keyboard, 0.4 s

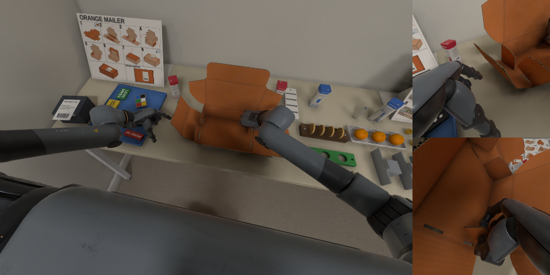R 198 634 426, 31 89 34, -86 12 50, 0, tips 18 37 107, 25 55 107, 6 45 60, -14 42 57. L -193 606 397, 43 90 -12, -34 4 -94, 71, tips 17 13 122, 29 -105 124, 6 -44 75, -13 -40 67. Base. Camera 672, 0 87 50, 100 0 0

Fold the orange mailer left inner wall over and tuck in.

L> d14 r1 s5 i1
